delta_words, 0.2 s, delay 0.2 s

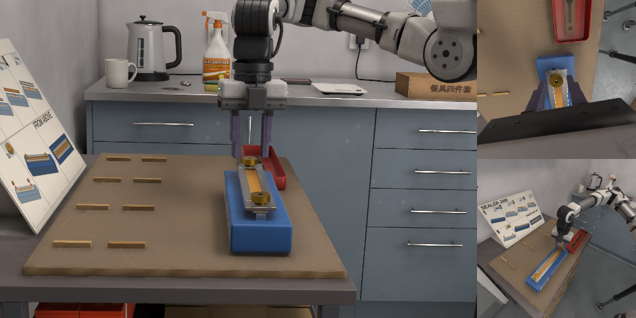R 29 245 1106, 1 100 -1, 98 0 18, 40. Base. Camera 349, 1 23 97, 100 -4 0

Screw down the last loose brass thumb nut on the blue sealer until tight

R up 53 ccw 10 open 34
